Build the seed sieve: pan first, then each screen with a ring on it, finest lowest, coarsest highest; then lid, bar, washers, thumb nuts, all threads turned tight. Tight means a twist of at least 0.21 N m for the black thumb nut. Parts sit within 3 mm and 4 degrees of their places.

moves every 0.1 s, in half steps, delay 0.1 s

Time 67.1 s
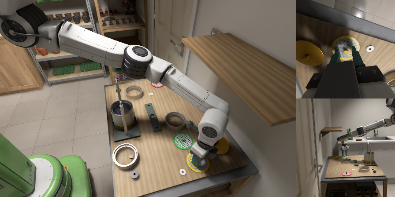C543 R550660328500600500425500434039e489573376

hold
R500498500500500500462
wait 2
R500500500
hold
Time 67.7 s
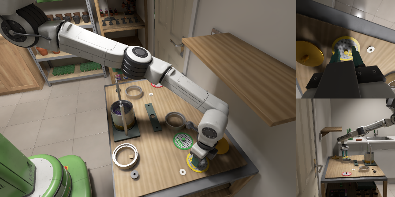C543 R550661328500600500425500434038e489573376

hold
hold
hold
hold
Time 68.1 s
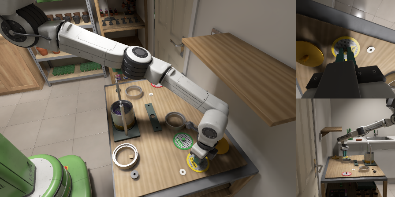C543 R550661328500600500425500434013e489573375

hold
R493474504500498500500
R483448513
R463434531499494498500e516456595
R438440546500490500500
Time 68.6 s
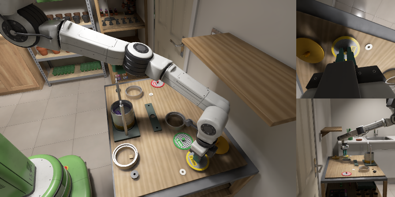C543 R548655329500600500426500433013e490570381

R423448559499488502500
R416456565499488502500
R412460566501488502500e478468608
R412460566501488502500e472468601
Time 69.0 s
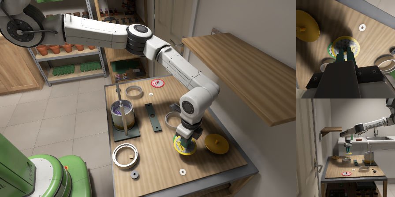C543 R534645340501600500431500428013e489563406

R412460566501488502500e468468594
R413462568501488502500e461470592
R412462566501488502500e458470586
R412460566501488502500e453470584
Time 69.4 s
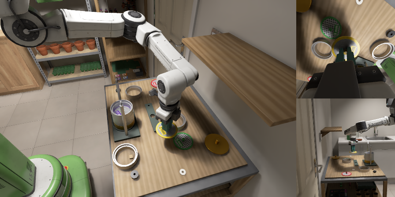C543 R516636354501600500438501422013e483556427

R412462566501488502500e448470581
R412460566501488502500e441468581
R414460565501488502500e436468578
R415460561501488502500e434472570
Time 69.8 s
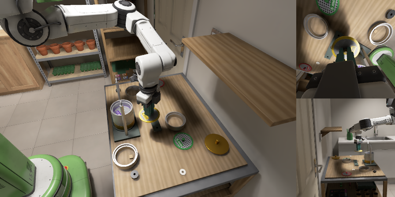C543 R498628368501600500445500417013e472549444

R421460538501488502500e450470551
R425462514501488502500
R422480509500490500500
R417504517500492500500
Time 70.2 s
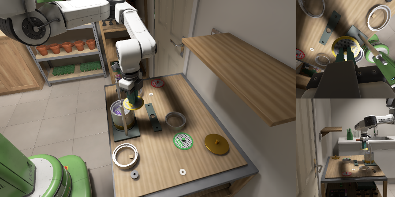C543 R479620377500600500453500412013e460543456

R438530515500492500500
R467544507
R490534503501498502500
R498512501
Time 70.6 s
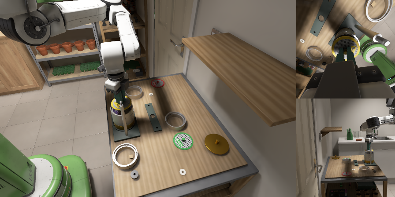C543 R468625379501600500457500410013e456547459

hold
hold
R500510500
R500522500
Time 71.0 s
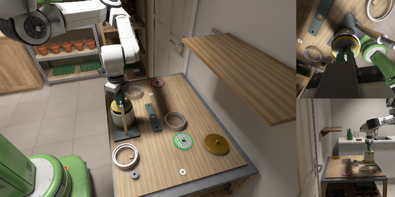C543 R468627379500600500457500410013e456549459

R502524499
R499518498e503508497
R499514498e502506499
R500510500500500500520e502500499
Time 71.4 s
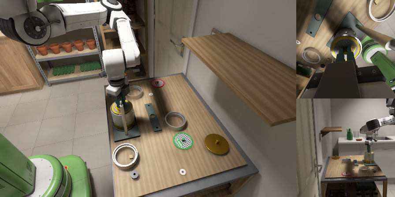C543 R468631379500600500457500410013e456551458

Re500502500
R500500500
hold
hold
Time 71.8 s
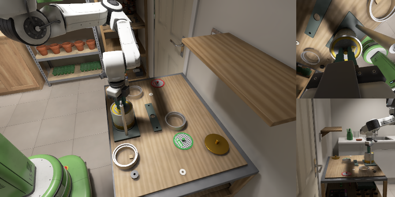C543 R468632379500600500457500410020e456552458

hold
hold
hold
R500472500
R505446496499504498500
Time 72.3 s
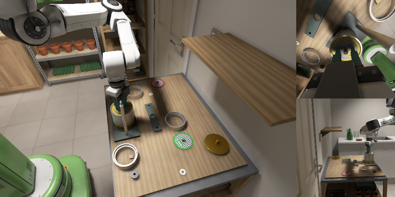C543 R468632379500600500457500410033e456551458

R527434486499514498500
R550440472500524500500
R574466459501532502500e555472458
R588494451500534500500e562492446
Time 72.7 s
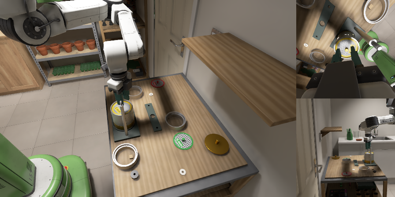C543 R473620377500600500449500414033e460544456

R595518447500536500500e562512439
R593532445500536500500e559522436
R586542443499536498500e556526431
R574548438499536498500e551532430
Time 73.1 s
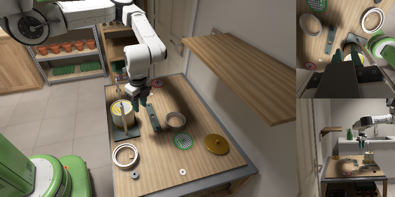C543 R494624364499600500426500432033e475546440

R549556428499536498500e548538425
R518564422499536498500e541544424
R477564425499536498500e531540433
R444560432499534498500e522538444
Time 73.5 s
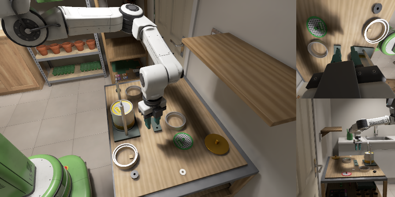C543 R503634351500600500413500451033e483553428

R430554441500532500500e517534450
R432550448500530500500e514532453
R448546462500524500500
R462542475498514501500
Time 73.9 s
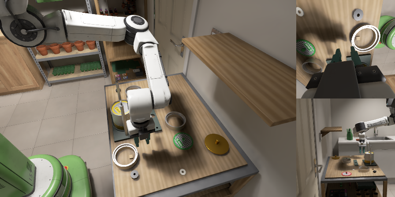C543 R489647337500600500403500475033e487562414

R482526488498506501500
R493508496500502500500
hold
hold
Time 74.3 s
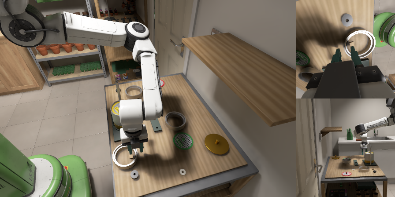C543 R485652335500600500402500480033e487564413

R500514500
R500528500
R500534500
R500530500
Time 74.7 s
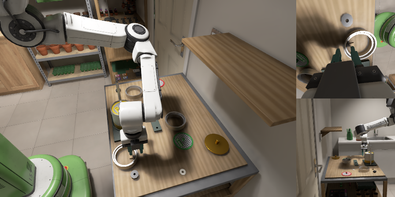C543 R485655335500600500402500480033e486567412

R500524500
R500516500
hold
hold
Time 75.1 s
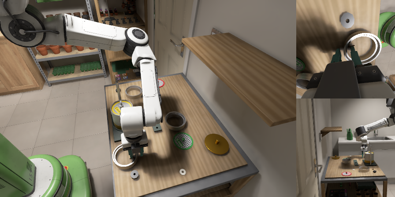C543 R486660335500600500402500480033e486570412

R500500500500500500468
hold
hold
R498498501
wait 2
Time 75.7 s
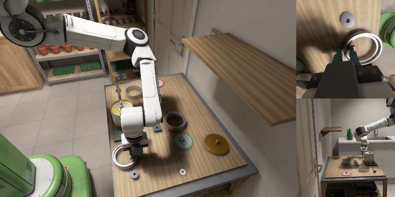C543 R485660335500600500402500480018e486570412

hold
hold
hold
hold
R500472500e506478500
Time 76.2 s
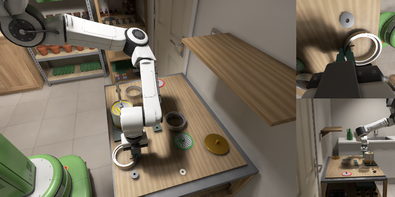C543 R485660335500600500402500480012e486570412

R500442500e510460506
R499412498e511446511
R500398500500500500500e510440514
R500388500e508436514
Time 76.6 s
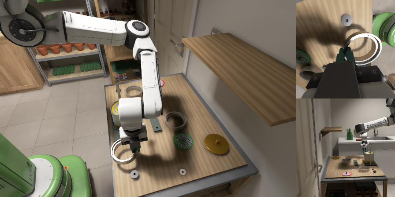C543 R486644335500600500402500480012e488559414

R500386500e506434515
R500386500e505432509
R499386502500502500500e501432510
R498386509500506500500e497432518
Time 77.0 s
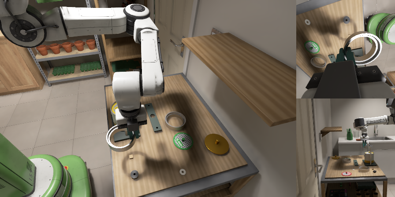C543 R485620335501600500402501480012e489545416

R495390520501510502500
R493402543501512502500
R490418567500514500500
R488440591500516500500e445458592
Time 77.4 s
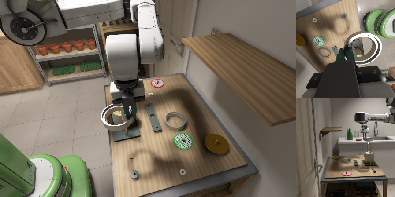C543 R484599344501600500401501489012e484533426

R485456602500516500500e431470602
R484464606501514502500e422480600
R484470606501514502500e415488596
R485502597501514502500e416508587
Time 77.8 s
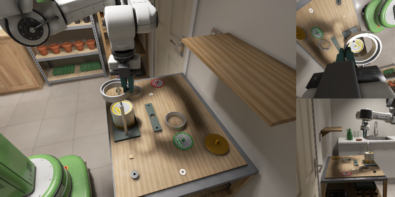C543 R481592363500600499400500499012e472529442

R486538585500514500500
R492574554502512499500
R497598526502510499500
R500606506
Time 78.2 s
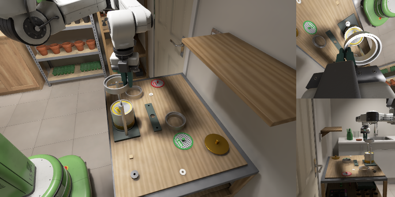C543 R479605378501600500400501509012e458538458

R500600500e505558496
R499582498e505546495
R500562500e503534495
R500534500
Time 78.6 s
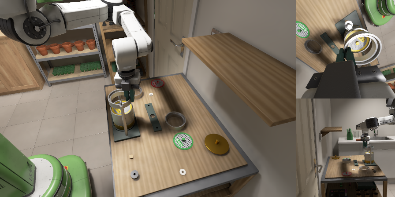C543 R479623378501600500400501510012e458549457

hold
hold
R498498499
R498500499
R498510499499500504500
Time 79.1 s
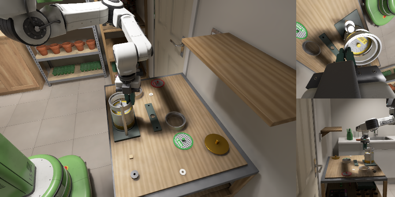C543 R479625378501600500400501509012e458550457

R498520499
R498524499499500504500
R499520498
R499514498
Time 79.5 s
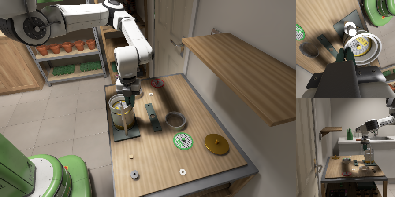C543 R479628378498600499400498510012e458553456

R499510498500500500519
hold
hold
hold
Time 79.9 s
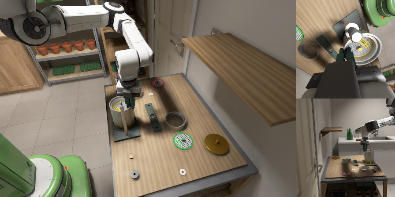C543 R479631378498600500400498509019e458554456

hold
hold
hold
hold
R501474502501500498508
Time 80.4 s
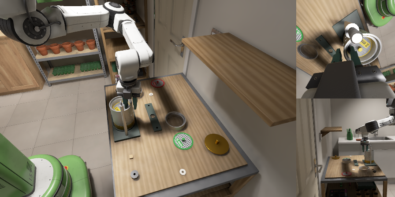C543 R479631378498600499400498509031e458554456

R509452504501498496500
R538452517501490498500
R569470531500482500500e495476505
R587490544500476500500e492486508
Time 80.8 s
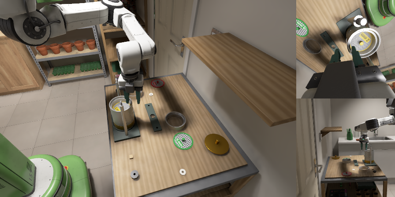C543 R484623380500600500400500505039e458550457

R586504555500472500500e488500510
R574516571500470500500e479508514
R559524585500468500500e465510524
R543530594499468498500e457514526
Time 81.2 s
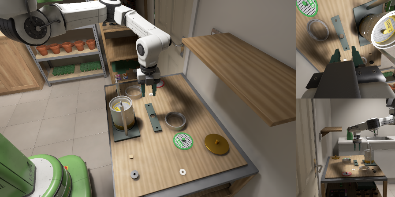C543 R501625393499600500401499485039e456549459

R532534599501470498500e457516524
R523536599502470499500e453520525
R518536601500470500500e458520520
R514538602500468500500e456516521
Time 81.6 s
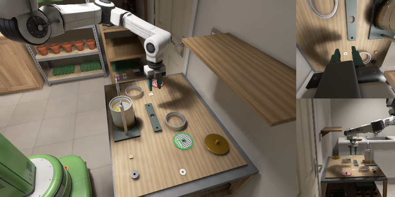C543 R507632414499600500407499463039e447552464

R512538603502468499500
R513538600502470499500
R513538600500470500500
R514536602499470498500
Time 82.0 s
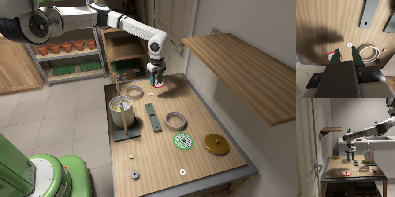C543 R510641438499600500420499440039e437558467

R513536600499470498500e486520502
R512536594502472499500
R511536586502474499500
R510536566502480499500
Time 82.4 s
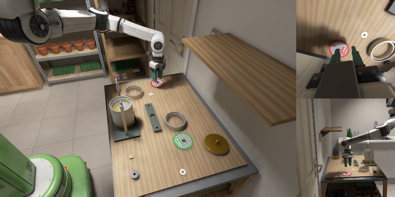C543 R513648456499600500432499427039e436562467

R506534544502488499500
R501524520
hold
R500500500500500500500
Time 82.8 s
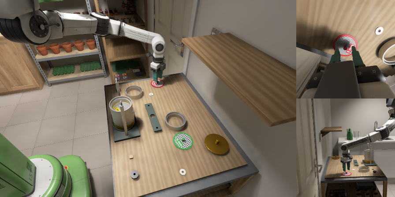C543 R514654464500600500438500422039e436567466

R500498500
hold
R500500500
R500510500
R500522500
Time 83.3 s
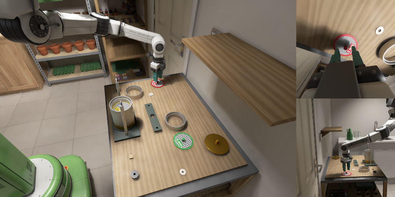C543 R514654464500600500438500422039e437567466

R500528500
R500524500
R500518500
R499512498
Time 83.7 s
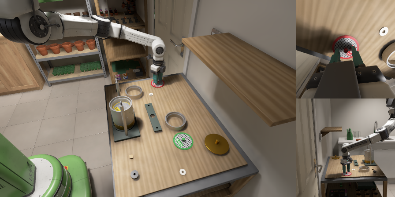C543 R514659465500600500438500422039e437570464

hold
R500500500
R500498500500500500462
hold
hold
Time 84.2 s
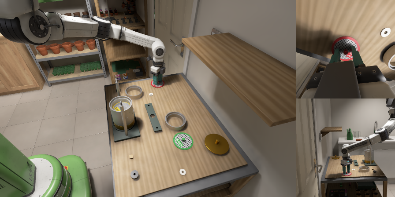C543 R514661464499600500438499422038e438571464

hold
hold
hold
R500500500
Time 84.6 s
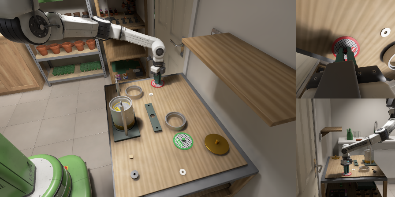C543 R514661464500600500438499422013e438571464

hold
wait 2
R499472496e496478509
R496446487e490460517
R490428463500498500500
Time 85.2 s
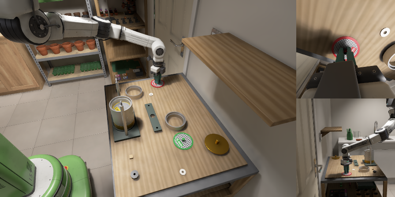C543 R514659464500600500438500422013e437569464

R483428440500498500500
R480432420
R474442407e492464510
R472454398498498501500e500468506
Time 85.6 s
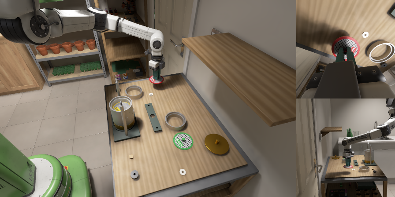C543 R510643450500600500438501421013e433559469

R471460394
R472466392
R473466393
R473466393501498502500
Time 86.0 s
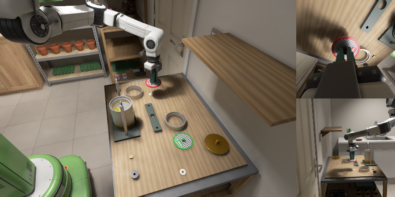C543 R505636431500600500439500421013e435555469

R473466393e541486484
R473466393500498500500e547482481
R469464396
R463458404498498501500
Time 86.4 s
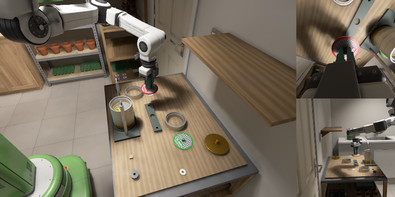C543 R498628406500600501440501420013e445552465

R454454415
R433462429
R413476441500498500500e509494495
R406484447e509496495
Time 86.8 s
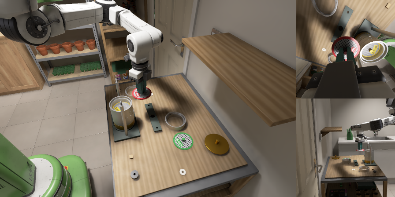C543 R487620390500600500441500419013e450550463

R412490452e514502492
R429504461e516512489
R451514472e514518490
R473512485e509512493
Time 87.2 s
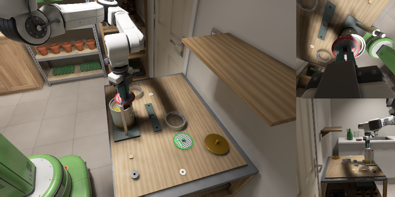C543 R470619381501600500442501419013e453552460

hold
hold
hold
R500510500
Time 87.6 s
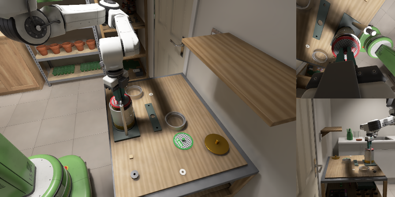C543 R468620379500600500442500419013e453552460

R499522498
R499524498
R500520500
R498514501
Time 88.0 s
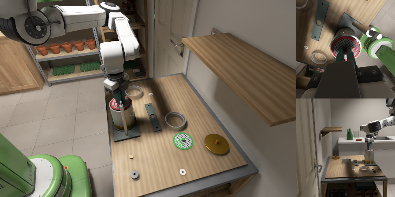C543 R468624379500600500442500419013e453555460

R500510500500500500520
hold
hold
R500500500
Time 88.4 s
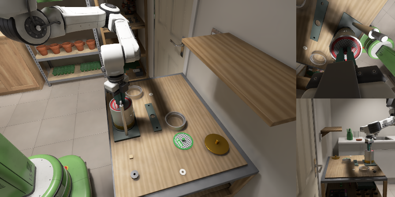C543 R468626379500600500442500419013e453556460

hold
hold
hold
hold
R500472500500498500500
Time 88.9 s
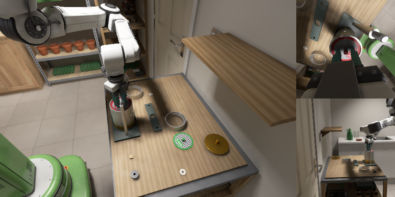C543 R468626379500600500442500419033e453556460

R503444503500494500500
R516432520500484500503
R532442541501474502500
R548484559501468502500e453482532
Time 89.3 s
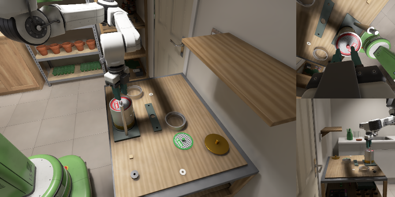C543 R470615382500600500448500414033e452551461

R557532571500464500500e446508529
R552566577500464500500e445528526
R542576578500464500500
R529580575500464500500
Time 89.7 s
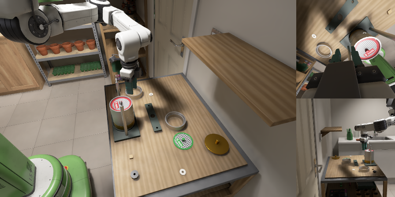C543 R481622397499600500472500404036e441551467

R519582576499464498500
R511584578501464498500
R502578581502464499500e443532512
R480554578500464500500
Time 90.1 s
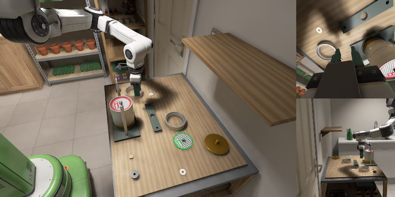C543 R484642415499600500501500400036e426563470

R462532573500468500500
R465532547502476499500
R481544522502484499500
R493532506
